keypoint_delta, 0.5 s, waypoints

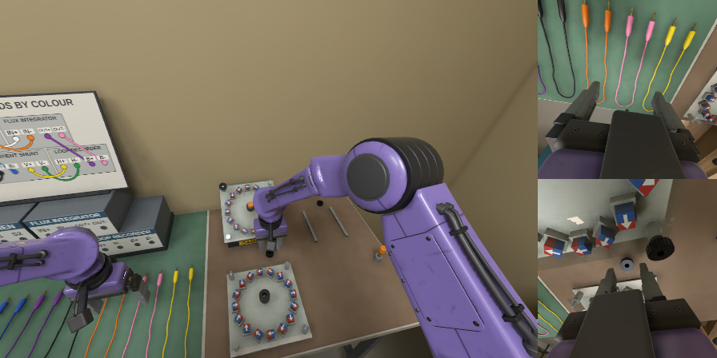R 4 604 407, 0 100 0, 98 0 19, 43. L -347 532 209, 0 100 0, 98 0 20, 94. Base. Camera 654, 0 62 79, 100 0 0

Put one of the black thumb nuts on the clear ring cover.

R499534499500500501500500501 L500500500 B500500500
